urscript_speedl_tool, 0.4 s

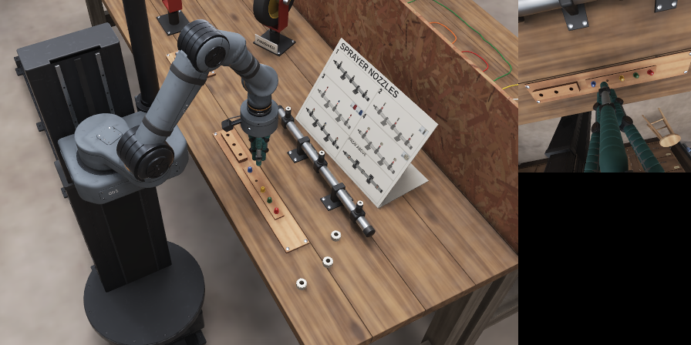R 2 1328 1145, 0 100 0, 85 0 -52, 11. Base. Camera 1426, 0 77 64, 100 0 0

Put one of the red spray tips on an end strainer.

speedl(in_tool([0.193, -0.017, -0.079, 0.00, 0.00, 0.00]), a=5)
rq_move(238)
set_base([0.000, 0.000, 0.000])
